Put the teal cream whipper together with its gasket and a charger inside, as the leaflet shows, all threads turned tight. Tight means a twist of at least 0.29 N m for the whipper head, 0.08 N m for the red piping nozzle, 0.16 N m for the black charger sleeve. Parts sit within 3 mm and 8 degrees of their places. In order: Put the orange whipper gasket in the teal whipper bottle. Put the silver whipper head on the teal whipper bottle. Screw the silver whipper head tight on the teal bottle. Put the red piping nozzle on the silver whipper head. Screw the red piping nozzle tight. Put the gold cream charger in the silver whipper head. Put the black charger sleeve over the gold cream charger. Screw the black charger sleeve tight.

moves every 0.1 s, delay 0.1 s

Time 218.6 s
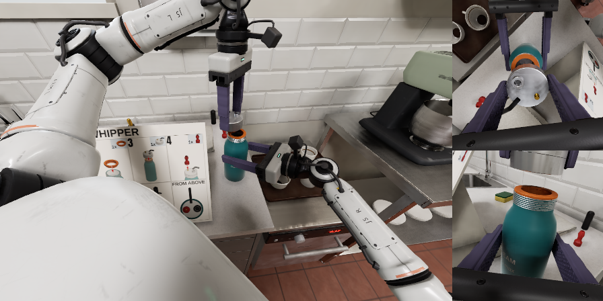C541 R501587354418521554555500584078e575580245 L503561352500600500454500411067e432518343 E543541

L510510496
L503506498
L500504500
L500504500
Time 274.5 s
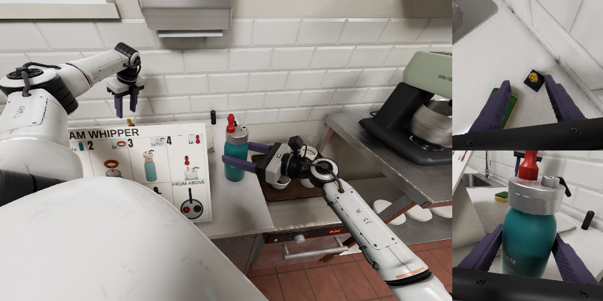C541 R502588353418521554555500584078e575581245 L383588418454588514536504593058e405532333 E543541

L497499504
hold
L501500501500500500500
hold
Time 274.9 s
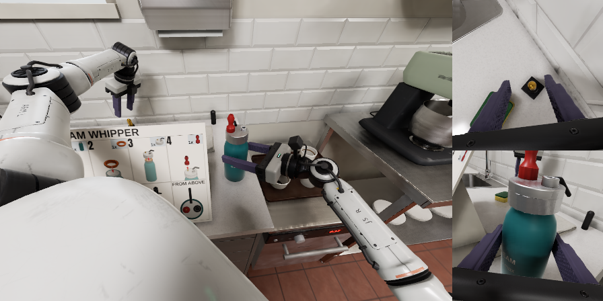C541 R502588354418521554555500584078e575580245 L381587420454588515531500595058e407532334 E543541

hold
L498512503500500500485
L496524506500500500478
L496530505
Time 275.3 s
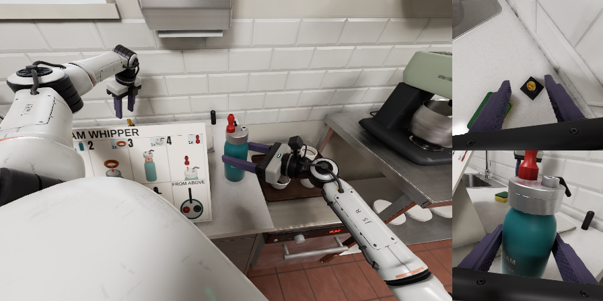C541 R502588354418521554555500584078e575581245 L380591421454588515531500595058e407532335 E543541

L498529503500500500476
L500523501
L501514501
L500507501
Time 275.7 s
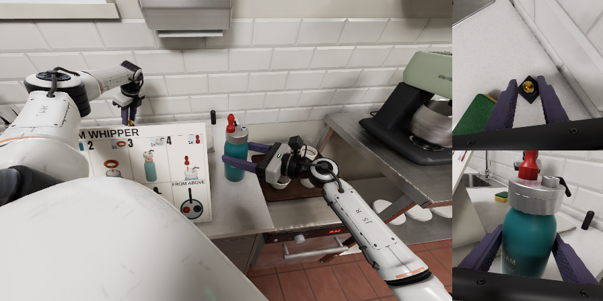C541 R502588353418521554555500584078e575580245 L380602422454587515530500595034e410535337 E543541

L500504500
hold
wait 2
L500500500500500500478
hold
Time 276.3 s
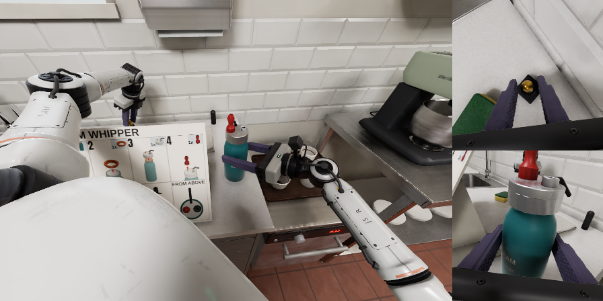C541 R502588354418521554555500584078e575580245 L380603422454588515531500595034e410535337 E543541

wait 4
L500500500500500500495
hold
hold
L500491500
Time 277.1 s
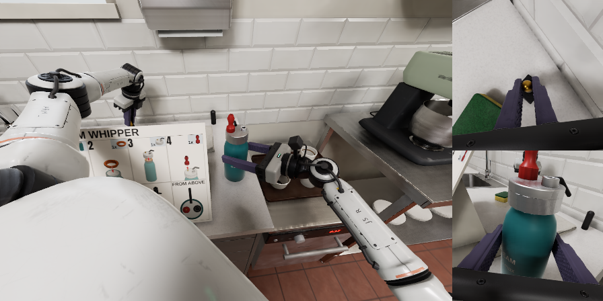C541 R502588354418521554555500584078e575580245 L380603422454588515531500595017e410535337 E543541

L501482500
L504475498500501500500
L510473496500502500500
L526477489499503500500
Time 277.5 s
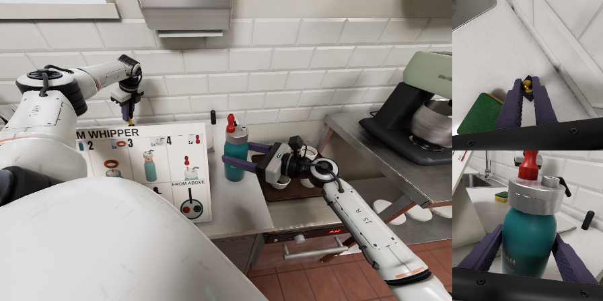C541 R502588354418521554555500584078e575580245 L381595421454588516532500595017e409534336 E543541

L543482482498505499500
L553485477497506498500
L556486476496507498500
L557485475497508498500
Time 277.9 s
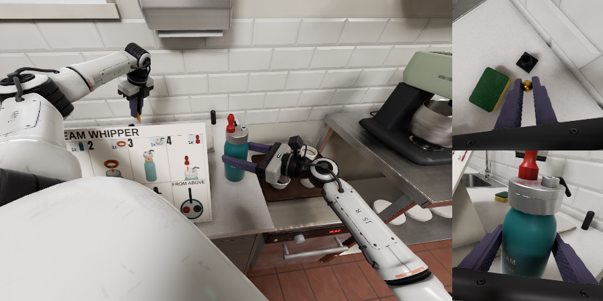C541 R502588354418521554555500584078e575580245 L400587413457589518539501592017e403534332 E543541

L557483475497508498500
L555480474497509498500
L554477474497510499500
L553475474498510499500e510488506
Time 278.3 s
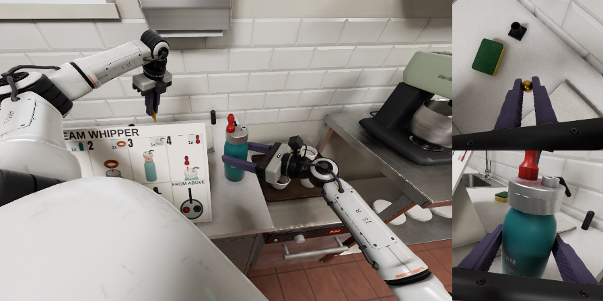C541 R502588354418521554555500584078e575580245 L424578403461590521552502586017e403534331 E543541

L552473474498510499500e513482507
L550471474498511499500
L549470474499511499500
L549469473499511499500e519473506
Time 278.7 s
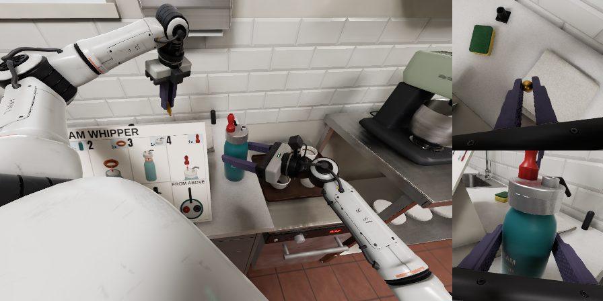C541 R502587354418521554555500584078e575580245 L446566392466590526565503576017e407527334 E543541

L549469473499512500500e521465503
L549469473500512500500e524465502
L550470473501512500500e526467501
L551472473501513499500e527465497
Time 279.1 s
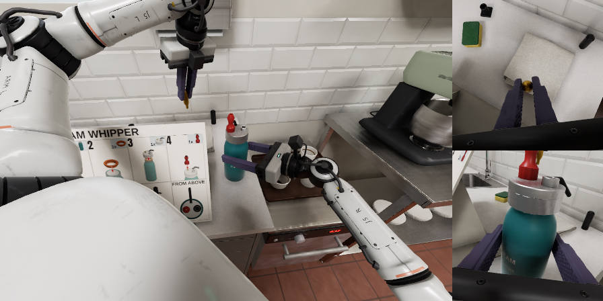C541 R502587354418521554555500584078e575580245 L467552380471590532577502564017e416514336 E543541

L551474472501513499500e528465494
L553478472503513498500e528465491
L554482472504514497500e529469491
L555488470504515497500e529477493
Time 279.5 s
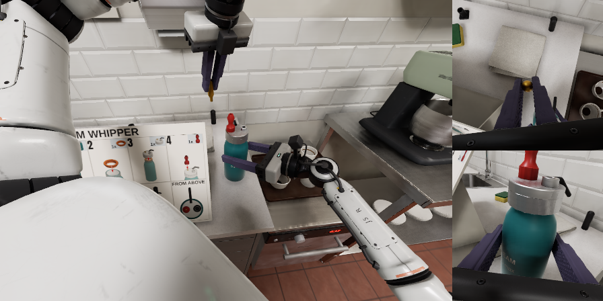C541 R501587354418521554555500584078e575580245 L490541368479589541588499547017e429499334 E543541

L554496468505517497500e527484495
L543508463503526500500e514493498
L528518459500533502500e499502501
L511521466498530503500
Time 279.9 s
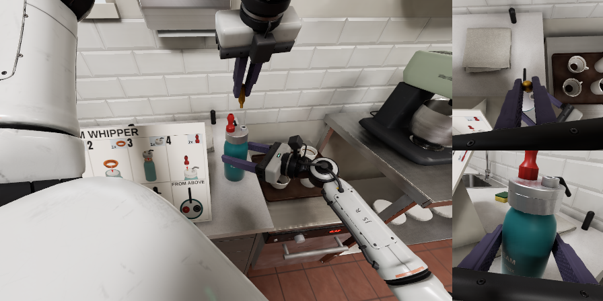C541 R501587354418521553555500584078e575580245 L510541353495586551599496516017e439491331 E543541

L500518478497522503500
L497511489498512503500
L499504497499504501500
hold
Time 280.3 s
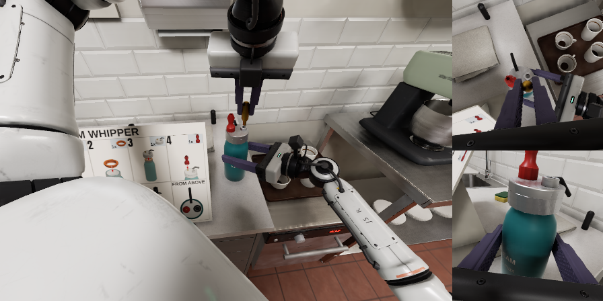C541 R502587353418521554555500584078e575580245 L511547344505587549599500489017e435494332 E543541

hold
L500503509
L501507517
L501510519
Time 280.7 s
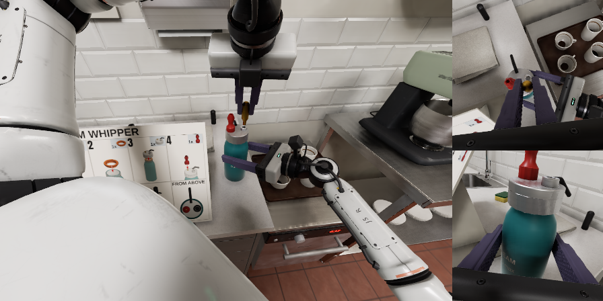C541 R502587354418521554555500584078e575580245 L511548347506587548599500489017e435495333 E543541

L501511517
L501509510
L501506503
L500505500
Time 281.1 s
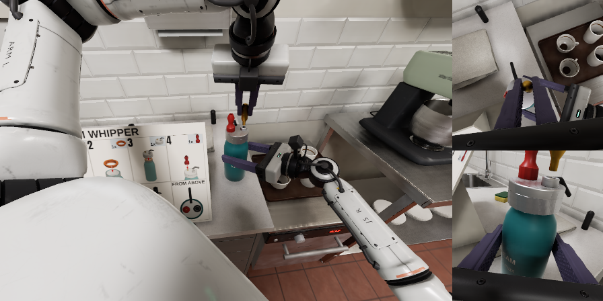C541 R502587353418521554555500584078e575580245 L511552353506587548599500489017e434498335 E543541

L500505499
L500505500
L500504500
L500504500
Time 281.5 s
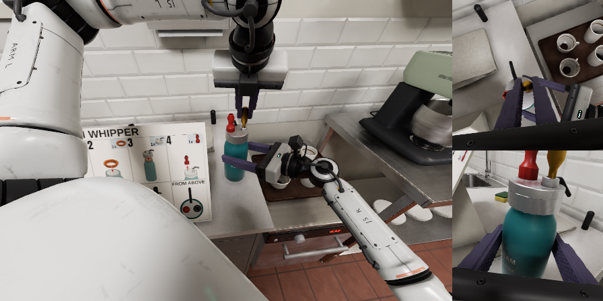C541 R502587354418521554555500584078e575580245 L511554353506587548599500489017e434499336 E543541

L500504500
L500503500
hold
hold
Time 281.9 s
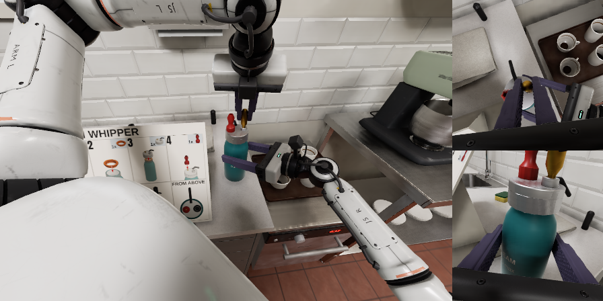C541 R502587354418521554555500584078e575580245 L511556353506587548599500489017e434500336 E543541

hold
L500500500500500500512
hold
hold
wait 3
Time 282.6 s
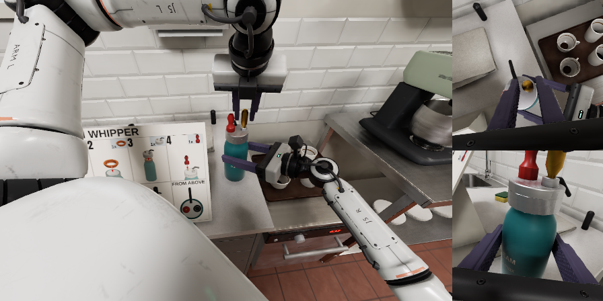C541 R502587354418521554555500584078e575580245 L511556353506587548599500489029e434500336 E543541

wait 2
L500488500
L500477502500500500504e499491494
L499476514
L498483529501500500509
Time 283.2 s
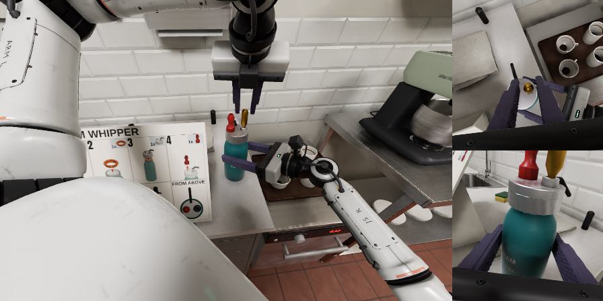C541 R502587354418521554555500584078e575580245 L511549354506587548599500488029e434498335 E543541

L495500542502499500500
L490516550502499500505
L485525552501499500500
L482527551501498500504e485520506
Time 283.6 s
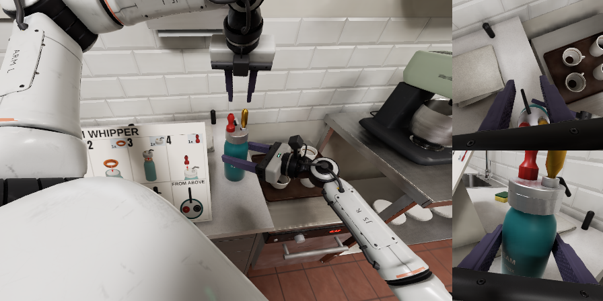C541 R502587353418521554555500584078e575580245 L508551372505587550599500490043e431502337 E543541

L480528550e487518504
L480529549502498500505e489518504
L481530549e492518504
L482529550502498499504e495516504
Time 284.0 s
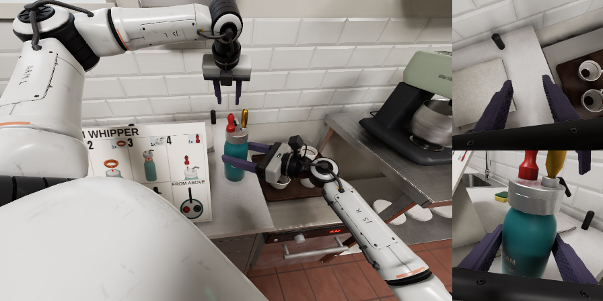C541 R502587353418521554555500584078e575580245 L500564394503586550600501493052e426511339 E543541

L482529550
L482529550502499499505
L483527551502498499500
L482525552502498500505
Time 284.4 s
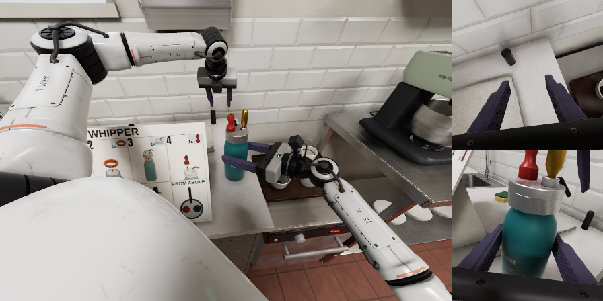C541 R502587353418521554555500584078e575580245 L492576416503586552600500495061e425517341 E543541

L481522552501498500500
L481519550500497500500
L485514539500497500500
L490509526
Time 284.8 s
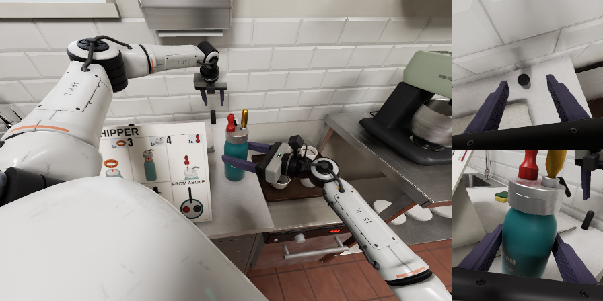C541 R502587353418521554555500584078e575580245 L483586438500586551600500499066e433522345 E543541

L496503513
hold
hold
hold
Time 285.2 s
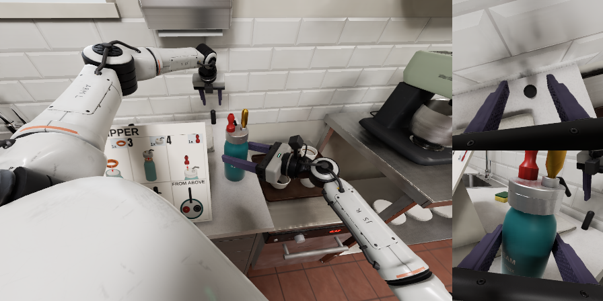C541 R502587354418521554555500584078e575580245 L481587442500586552600500500066e438524346 E543541

L500513501500500500487
L500526501500500500479
L500532501
L501530500500500500477
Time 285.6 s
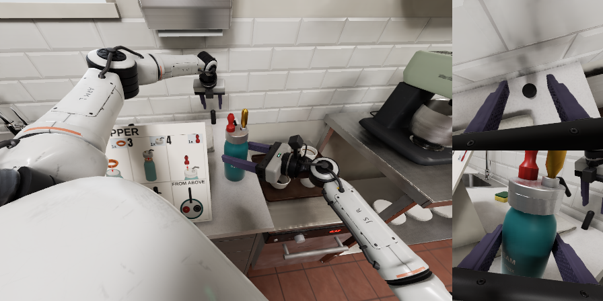C541 R502587353418521554555500584078e575580245 L481594443500586552600500500060e438526347 E543541

L501522500
L500514500
L500508500
L500504500
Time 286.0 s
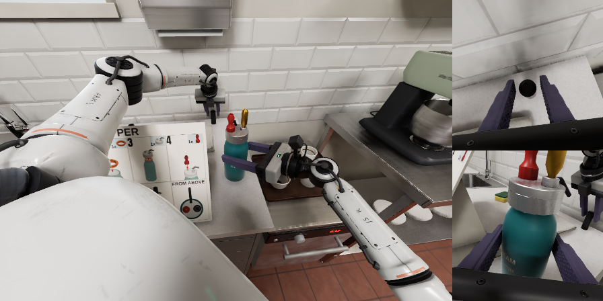C541 R502587353418521554555500584078e575580245 L481603443500586552600500500043e439530347 E543541

hold
L500500500500500500474
hold
hold
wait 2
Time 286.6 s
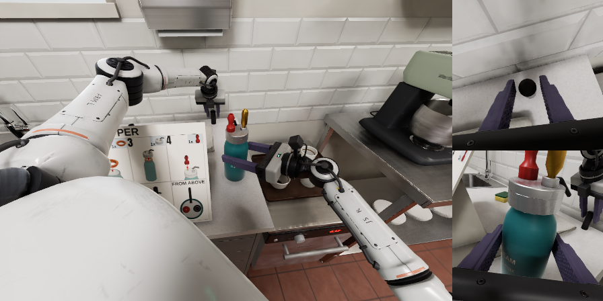C541 R502587354418521554555500584078e575580245 L481603443500586552600500500032e439531347 E543541

hold
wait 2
L501489497
L502477492500501500500
L504469478500504499500
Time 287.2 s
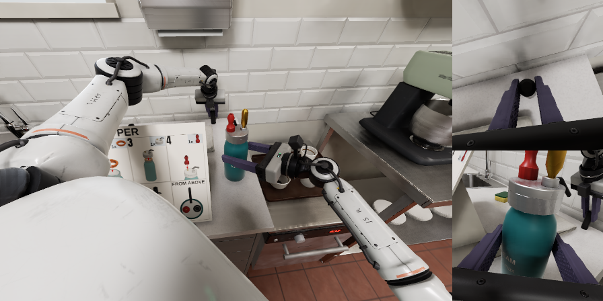C541 R502587353418521554555500584078e575580245 L482602442500586552600500500026e438530347 E543541

L507467464499507499500
L509467455499508499500
L511468452499509500500
L511468451500509501500
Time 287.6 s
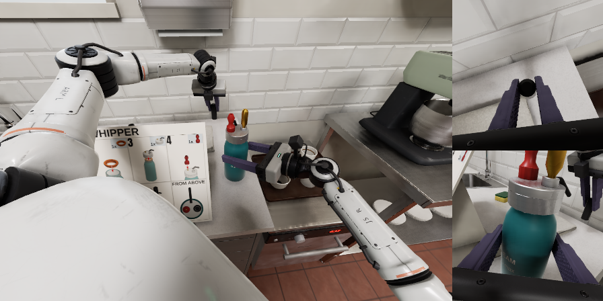C541 R502587354418521554555500584078e575580245 L485588428506585552600499491026e425525343 E543541

L510468451500508502500
L510468451499508503500
L511468451499508503500
L511467452499508504500e496488495
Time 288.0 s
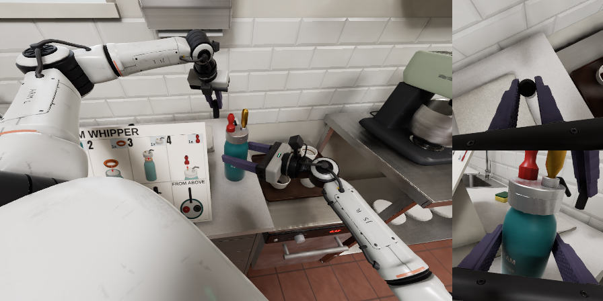C541 R502587354418521554555500584078e575580245 L489573407511585552598501478026e415524338 E543541

L511466453499508505500
L511464454499508506500
L510463454499508506500
L510462455499508506500
